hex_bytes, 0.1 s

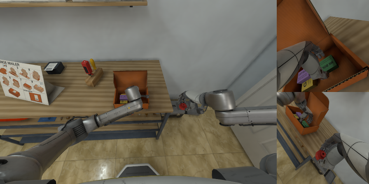R 273 552 353, -2 100 3, -43 -4 90, 31, tips 15 26 134, 25 73 135, 6 74 135, -11 68 131. L -19 664 500, 0 100 5, 2 5 -100, 60, tips 12 -12 134, 24 -89 135, 7 -89 135, -11 -90 132. Base. Head -3 50. Camera 1506, 0 77 64, 100 0 0

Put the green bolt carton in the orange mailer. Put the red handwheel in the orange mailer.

80D81180380280680ED797F37FE7FF8008008008008008008008008008008256FF8008008006BA800800800800800800800800800800800800800800800800800
